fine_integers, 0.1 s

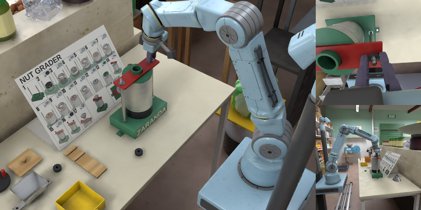R 553 11 246, 14 0 -99, 15 -99 2, 19. Base. Camera -159 844 1091, 45 -55 -70, -78 -63 0
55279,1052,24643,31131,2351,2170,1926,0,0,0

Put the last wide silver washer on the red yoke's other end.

55280,1053,24642,31124,2350,2138,0,1,-15,0
